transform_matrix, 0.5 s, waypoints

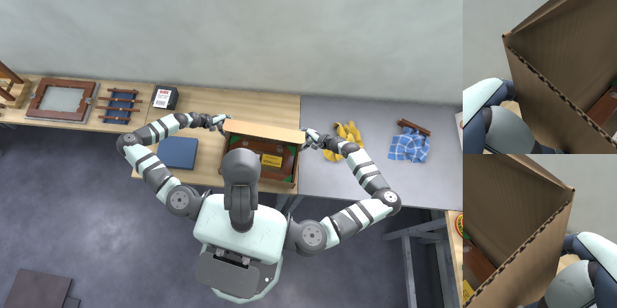R 525 -132 198, -25 54 -80, 92 40 -1, 67, tips 12 -1 104, 20 79 106, 6 79 105, -8 33 56. L 498 197 197, -15 -58 -80, -97 24 1, 62, tips 12 -3 105, 20 -78 106, 5 -77 105, -8 -34 55. Base. Camera -83 -48 1397, 36 15 -92, 29 -95 -4
right matrix: -0.314 0.916 -0.248 0.525 0.739 0.400 0.542 -0.132 0.596 -0.013 -0.803 0.198; gripper: 0.067; thumb: 0.012 -0.001 0.104; index: 0.020 0.079 0.106; middle: 0.006 0.079 0.105; ring: -0.008 0.033 0.056
left matrix: -0.184 -0.972 -0.148 0.498 -0.782 0.236 -0.577 0.197 0.595 0.009 -0.804 0.197; gripper: 0.062; thumb: 0.012 -0.003 0.105; index: 0.020 -0.078 0.106; middle: 0.005 -0.077 0.105; ring: -0.008 -0.034 0.055
base: 0.000 0.000 0.000

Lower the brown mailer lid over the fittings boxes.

right matrix: -0.448 0.893 -0.051 0.487 0.730 0.398 0.556 -0.134 0.516 0.212 -0.830 0.203; gripper: 0.063; thumb: 0.015 0.002 0.105; index: 0.020 0.077 0.105; ring: -0.008 0.033 0.055
left matrix: -0.320 -0.946 0.053 0.461 -0.794 0.237 -0.560 0.193 0.517 -0.221 -0.827 0.201; gripper: 0.050; thumb: 0.014 -0.009 0.104; index: 0.019 -0.072 0.106; middle: 0.005 -0.072 0.105; ring: -0.008 -0.034 0.050
